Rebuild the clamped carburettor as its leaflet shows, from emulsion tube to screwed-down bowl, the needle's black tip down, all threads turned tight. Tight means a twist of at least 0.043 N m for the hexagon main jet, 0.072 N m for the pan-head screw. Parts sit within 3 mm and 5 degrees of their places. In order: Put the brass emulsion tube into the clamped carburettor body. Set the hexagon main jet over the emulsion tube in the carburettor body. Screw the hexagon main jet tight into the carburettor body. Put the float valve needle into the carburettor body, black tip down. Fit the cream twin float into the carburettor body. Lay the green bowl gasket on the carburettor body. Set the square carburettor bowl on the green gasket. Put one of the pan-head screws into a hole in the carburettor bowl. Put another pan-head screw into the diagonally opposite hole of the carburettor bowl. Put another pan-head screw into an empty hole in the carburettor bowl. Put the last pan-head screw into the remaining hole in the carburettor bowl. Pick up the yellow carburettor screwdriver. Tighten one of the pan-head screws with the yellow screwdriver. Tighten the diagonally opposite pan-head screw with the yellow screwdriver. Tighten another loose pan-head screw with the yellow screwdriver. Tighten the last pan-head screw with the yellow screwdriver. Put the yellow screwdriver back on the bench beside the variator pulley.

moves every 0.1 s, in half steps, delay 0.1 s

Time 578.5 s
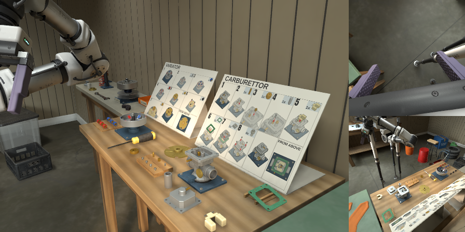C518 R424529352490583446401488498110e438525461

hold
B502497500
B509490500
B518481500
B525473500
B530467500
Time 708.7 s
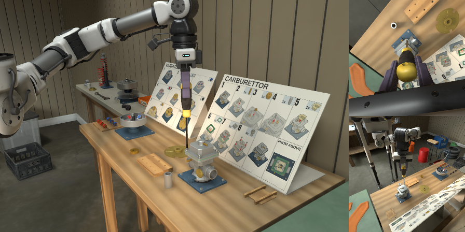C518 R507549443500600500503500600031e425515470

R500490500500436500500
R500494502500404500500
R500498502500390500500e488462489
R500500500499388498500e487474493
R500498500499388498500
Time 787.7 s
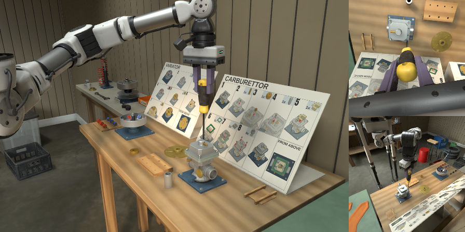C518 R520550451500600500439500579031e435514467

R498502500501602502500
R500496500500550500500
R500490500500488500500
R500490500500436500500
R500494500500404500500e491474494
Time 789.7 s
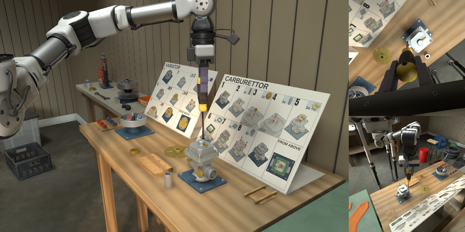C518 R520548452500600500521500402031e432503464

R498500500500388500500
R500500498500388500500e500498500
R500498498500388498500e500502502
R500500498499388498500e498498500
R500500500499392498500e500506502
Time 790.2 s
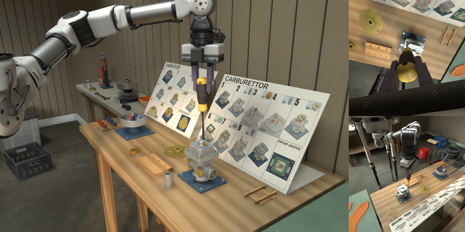C518 R520548451500600500595500468031e431502464

R500504498498416500500
R500510498500446500500
R500508500500474500500
hold
hold
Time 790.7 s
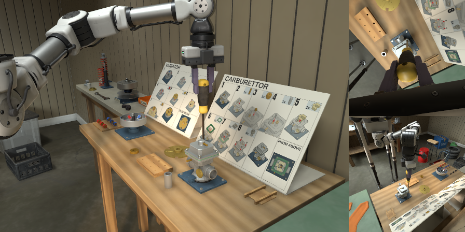C518 R520550451500600500597500523031e431503464

hold
R500502500502534500500
R500502500502568500500
R500502500501594502500
R500502502500606502500
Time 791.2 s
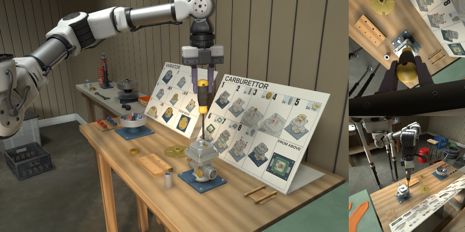C518 R520550451500600500600500491031e432505465

R500502502500612502500
R500502502500612502500e508534510
R500502500500612502500
R500502500500612502500
R500502500500614502500e504506501
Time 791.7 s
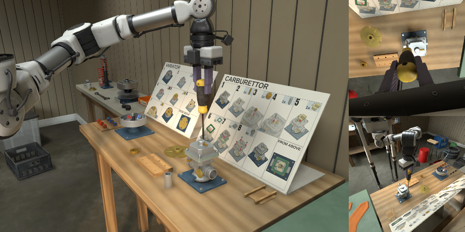C518 R520550452500600500543500410031e434513467

R502502500500614502500e500496498
R502502500501612502500
R500502500501612502500e506508501
R500502500501612502500e500494498
R500502500501612502500
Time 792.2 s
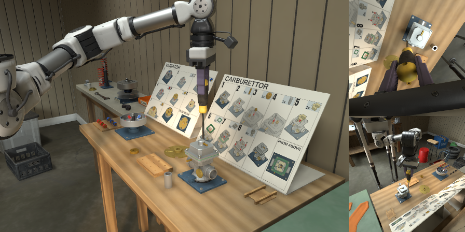C518 R520550452500600500444501417031e434512467

R502502500501614502500
R502502500501614502500e504500499
R500502500501612502500e499488498
R500502500501612502500
R500502498501612502500e504508501
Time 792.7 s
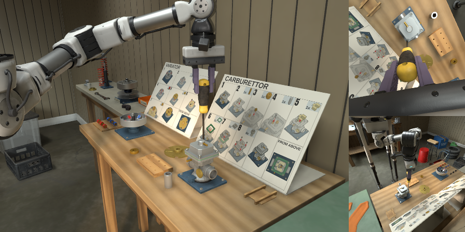C518 R520550451501600500400501507031e434513467

R500502500501612502500e499492498
R500502500501612502500
R500502500501612502500
R500502498501614502500
R498502500502602500500
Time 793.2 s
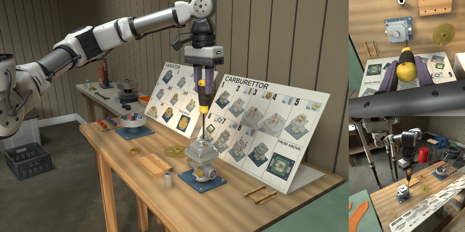C518 R520550451500600500447500585031e435514467

R498496500500550500500
R500490500500488500500
R502490500500436500500
R502494500500404500500
R500498502499390498500
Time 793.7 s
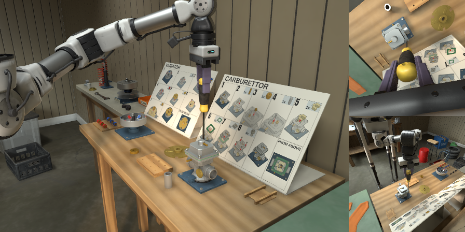C518 R520549451500600500467500594031e435514467

R500500502499388498500
R500500502498388500500
R501498502500388500500
R500498500500386498500
R500500500499386498500
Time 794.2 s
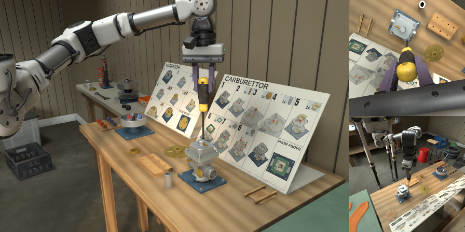C518 R521548451500600500401500510031e434507466

R498500501499388498500
R499498504499388498500
R498498501500388498500
R498498500500388500500e500500500
R498500500498388500500
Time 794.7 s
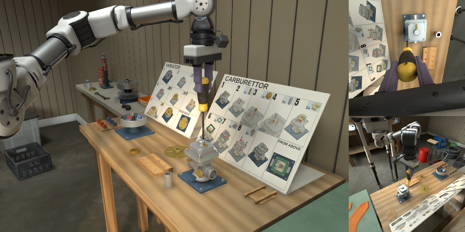C518 R520548452500600501441500419031e432503464

R500502500499388498500e498498500
R498500500500386498500e500504502
R499498498499386498500
R500500500498388500500e501506502
R500500500498388500500
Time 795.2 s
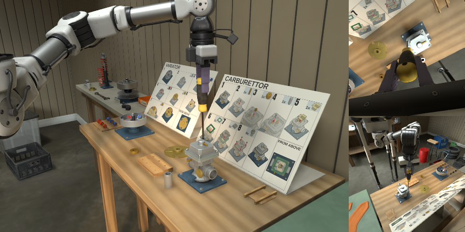C518 R520548452500600500541500409031e432503464

R500500498498388500500e499494498
R498498500500388498500e498496500
R499500498500388498500e501512504
R500502498500392500500
R500506498498416500500
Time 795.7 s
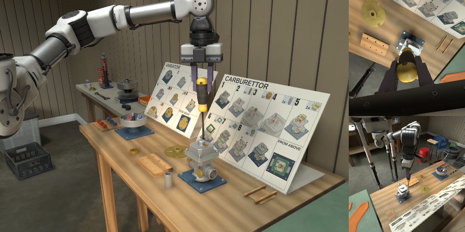C518 R520549451500600500599500488031e432503464

R500508500500452500500
R500508502500508500500
R500502500500558500500
R500502500501590502500
R500502500501606502500
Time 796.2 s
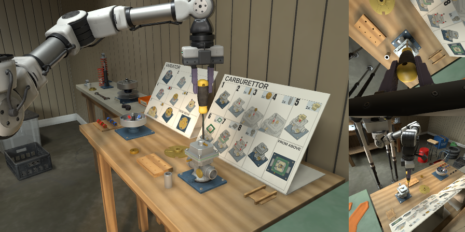C518 R520550451500600500600500490031e432504465

R500502502500612502500
R500502502500612502500
R500502502500612502500
R500502502500612502500
R500502500500612502500
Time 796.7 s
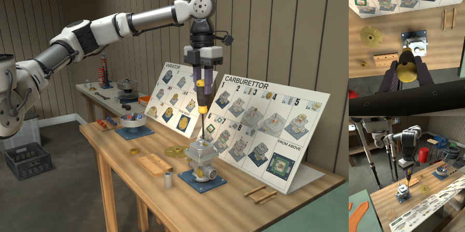C518 R520550452500600500543500410031e433511467

R500502500501612502500
R502502500501612502500e506510501
R502502500500614502500
R500502500501614502500e500492498
R500502500501612502500e499484496
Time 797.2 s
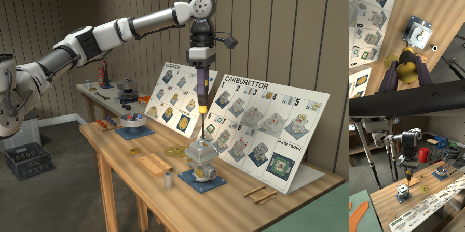C518 R520550452500600500443500418031e434513467

R500502500501612502500
R502502500501612502500
R500502498501612502500e500494498
R500502498501612502500
R500502498501612502500
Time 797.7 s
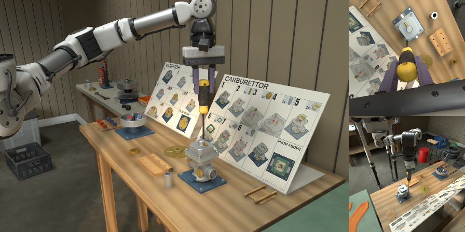C518 R521550451500600500400500497031e434513467

R500502500501614502500e502498499
R500502500501614502500e497488497
R498502500501612502500
R500502500501612502500
R500502500501604502500
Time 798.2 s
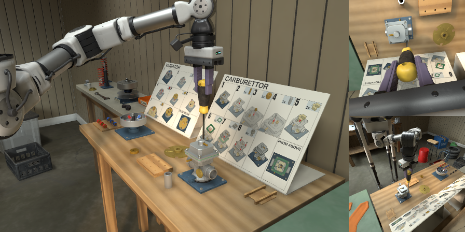C518 R520550451500600500456500590031e435514467

R498502500502566500500
R498502500500524500500
hold
hold
R500496500500484500500
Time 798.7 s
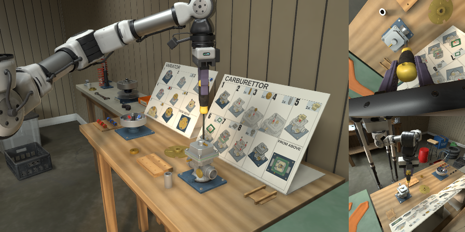C518 R520550451500600500494500600031e435516468

R502490500500462500500
R502490500500430500500
R500496500500402500500
R500498502500390498500
R501498502499388498500
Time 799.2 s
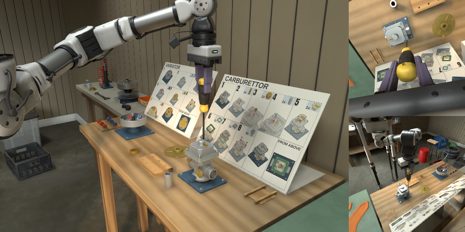C518 R520549451500600501440499580031e435511467

R501498502499388498500e494472492
R500500502499388498500
R500500502499388498500
R500500502498388500500
R500498502498386500500
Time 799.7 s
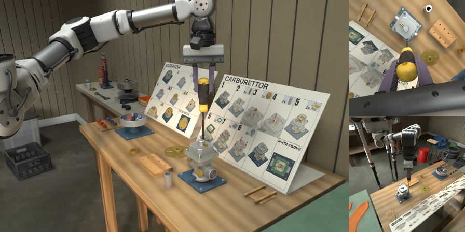C518 R521549452500600500401500489031e433505465

R498498500500388498500e497492497
R498498501500388498500
R498500501499388498500e496492499
R498500501499386498500e500502502
R498500500498388500500
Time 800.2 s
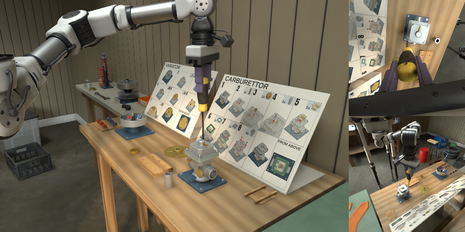C518 R520548452500600500459500409031e432503464

R500500500498388500500e501506502
R500498498500388498500e501504502
R499500498500388498500
R498500500500386500500e498500500
R499498498498386500500
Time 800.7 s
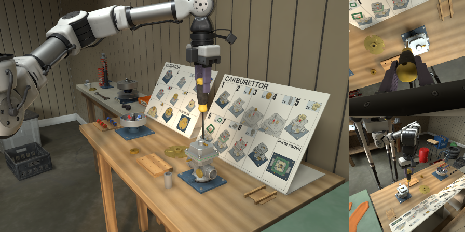C518 R520549452500600500558500419031e431502464

R500500498499388498500e501508504
R500500500500388498500
R500502498498392500500e500506502
R500504498498418500500e503516505
R500510498500452500500
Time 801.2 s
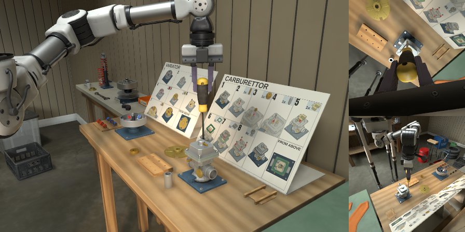C518 R520549451500600500600500498031e431503464

R500508500502506500500
R498502500500558500500
R500502502500590502500
R500502502500606502500
R500502502501612502500
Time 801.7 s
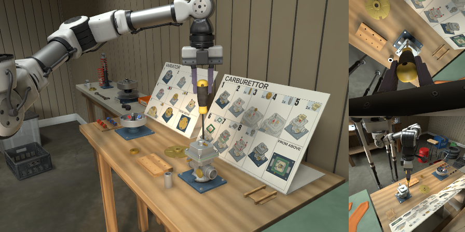C518 R520550451500600500596500471031e433508466

R500502502501612502500
R500502502500612502500
R500502502500612502500
R500502500501612502500
R502502500501612502500e500494498
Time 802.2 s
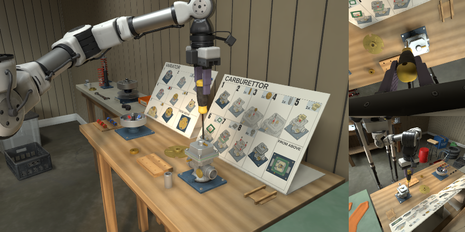C518 R520550452500600500523500403031e434514468

R502502500501614502500
R502502500501612502500
R502502500501612502500e502498499
R502502500501612502500e499486496
R500502500501612502500
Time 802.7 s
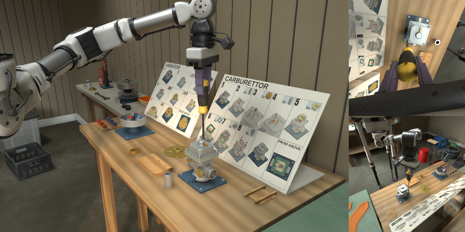C518 R520550452500600500428500431031e434512467

R500502498501614502500
R500502498501614502500e500496498
R500502500501612502500
R500502500501612502500
R500502498501612502500e498496500
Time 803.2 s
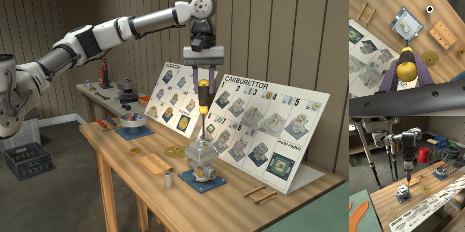C518 R520550451500600500404500528031e435514467

R500502500501612502500e497486497
R498502500501612502500
R498502500501612502500
R499502498501602502500
R500496500502550500500
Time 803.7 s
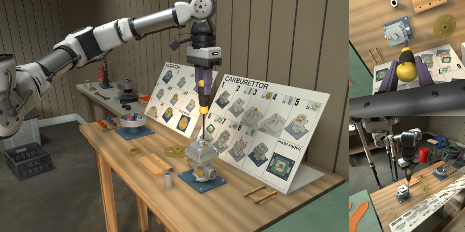C518 R520550451500600500465500594031e435514467

R500490500500490500500
R500490500500440500500
R500496500500412500500
R501498502500400498500
R501498502499398498500
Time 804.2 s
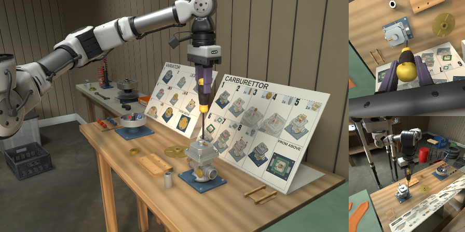C518 R520549451500600500444499583031e435512467

R500498502499400498500
R500498502499400498500
R500500500498398500500
R500500502500398500500
R500500502500398498500
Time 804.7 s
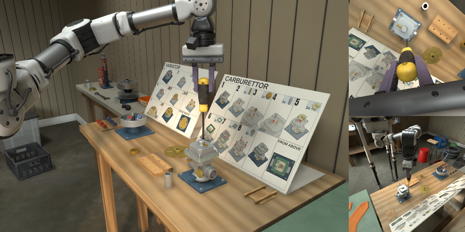C518 R520549451500600500401500512031e433508466

R500498502499398498500
R500498502499398498500
R500500502498398500500e497488495
R498500500500398500500e501506502
R498500500500398498500
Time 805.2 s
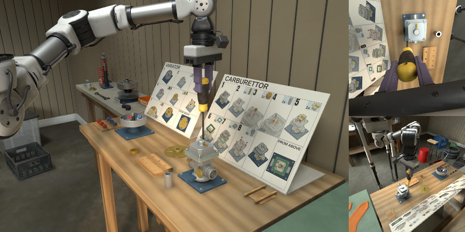C518 R520549452500600500432500427031e432502464

R498500500500400498500e498502501
R498500500498404500500e499508504
R500506500498424500500
R500510502500448500500
R498508500500474500500
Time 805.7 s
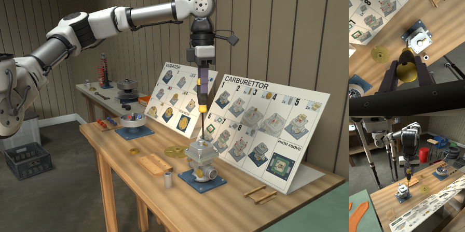C518 R520550452500600500516500401031e432503464

hold
R500502500
hold
R500502500502506500500
R500502500502534500500
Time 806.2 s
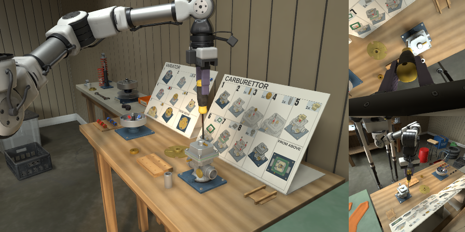C518 R520550452500600500522500403031e431503464

R500502500501564502500
R502502500501586502500
R502502500500598502500
R500502500500602502500
R500502500500604502500
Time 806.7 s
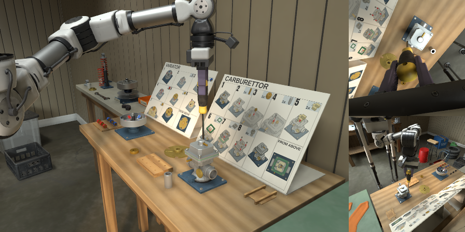C518 R520550452500600500464500407031e433507466

R500502500501604502500
R500502500501604502500
R500502500501602502500
R500502500501602502500
R500502500501602502500e500496498
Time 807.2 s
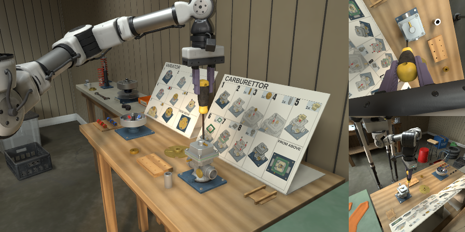C518 R520550451500600500401501484031e434514468

R500502498501602502500
R500502498501602502500
R500502498501602502500e502496499
R500502500501602502500e497486497
R500502500501602502500
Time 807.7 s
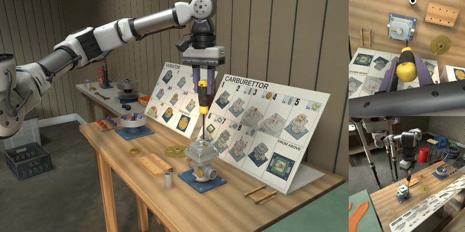C518 R521550451500600500429500571031e434512467

R500502500501602502500
R500502500501596502500
R498502500500562500500
hold
R500502500500504500500
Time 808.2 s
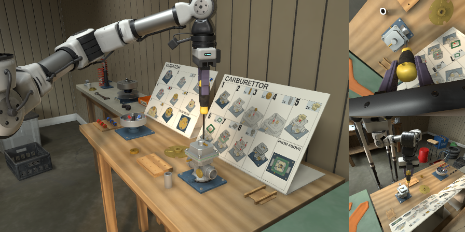C518 R520550451500600500496500600031e435515468

hold
R500498498502498500500
R500480498500488500500
R499460496500470500500
R496454491500440500500
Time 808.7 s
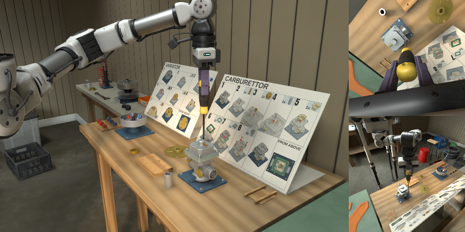C518 R520548451500600500490500599031e435513467

R495466486500412500500
R496478484499400498500
R496482483499398498500
R494486482498398500500e489462487
R494488482498398500500
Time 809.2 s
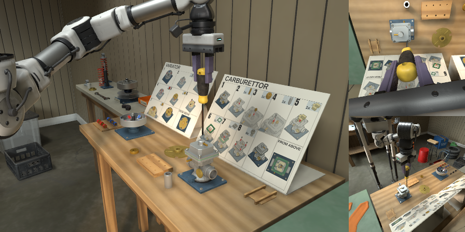C518 R519541447500600500426500567031e434506465

R494490482498398500500
R495492480499398498500e494480492
R493492480500398498500e497490497
R493494480500400500500e500500500
R495496480498398500500e500500500
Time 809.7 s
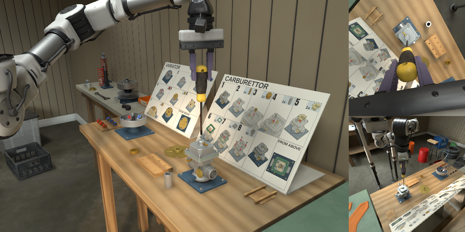C518 R518538442500600500405500470031e432499462

R495498480498398500500e502502500
R493498480498398500500e500498500
R493500480500398500500e500502500
R495500480500398500500e500500500
R495502478499398498500e501504502
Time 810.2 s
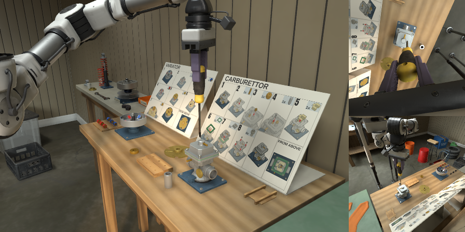C518 R516538436500600500468500405031e432499462

R495504480499398498500e498500501
R492506482498398500500e502504500
R494508482500398500500e500502500
R494514482500404500500e502504500
R495518486500434500500e503512505
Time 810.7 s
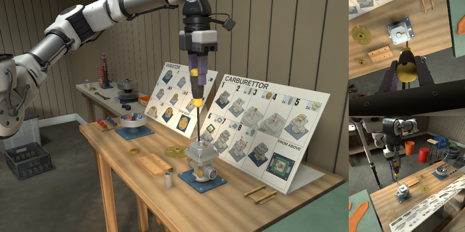C518 R514539431500600500558500418031e432499462

R498522493498470500500e504522509
R499524496500490500500e502518509
R500522498
R500512500500500500500
hold
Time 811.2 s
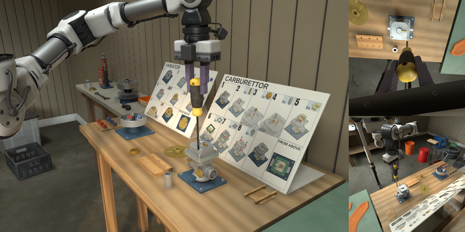C518 R514545430500600500575500434031e433503464

hold
hold
R502504500
R504510501
R504514501
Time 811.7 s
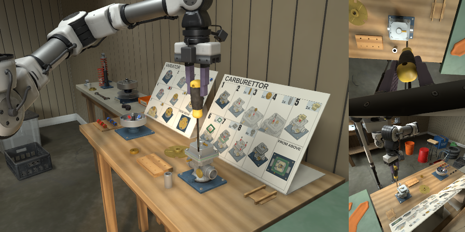C518 R514546430500600500575500433031e433504464

R502514500
R502512500
R500510502
R500506500
hold
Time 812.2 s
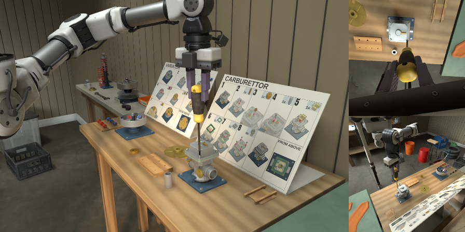C518 R515549430501600500575500433031e433505465

R500504500
hold
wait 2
R502504500500504502500
R502504500500532502500
R501504502500566502500
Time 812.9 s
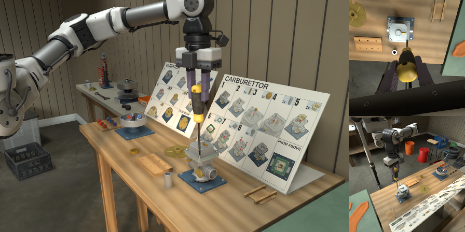C518 R515549430500600500568500427031e434506465

R500504502500590500500
R500502500500600500500
R500502500500604500500
R502502500501604502500e506510501
R502502500500604502500e502502500
